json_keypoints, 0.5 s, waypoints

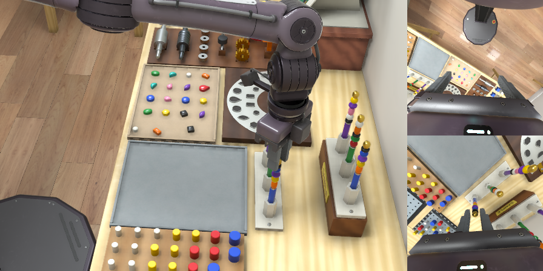R 536 -577 167, 0 0 -100, 91 43 0, 22. L 304 -52 413, 0 0 -100, 0 100 0, 110. Base. Camera 85 -1170 922, 32 65 -69, 90 -43 2
{"right": {"points": [536.0, -576.9, 286.6, 516.4, -585.9, 166.7, 554.8, -567.9, 166.6]}, "left": {"points": [304.6, -52.6, 532.9, 304.4, 12.8, 413.1, 304.3, -117.2, 412.7]}, "base": [0.0, 0.0, 0.000]}

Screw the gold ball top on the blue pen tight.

{"right": {"points": [535.4, -578.0, 287.3, 533.9, -599.2, 167.3, 535.5, -556.8, 167.3]}, "left": {"points": [304.3, -52.7, 532.9, 304.0, 12.7, 413.1, 304.0, -117.3, 412.7]}}
